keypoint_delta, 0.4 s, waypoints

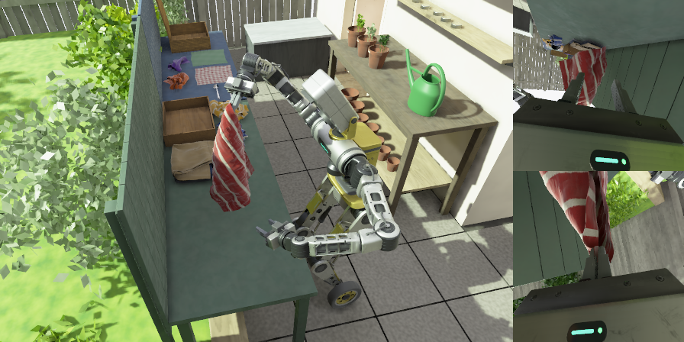R -115 738 1177, -39 57 -73, 88 0 -47, 2. L 2 1087 907, -56 35 75, -80 0 -60, 50. Base. Camera 2112, -2 66 75, 100 3 0

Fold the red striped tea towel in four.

R512499484471499525459499523 L500500500 B500500500
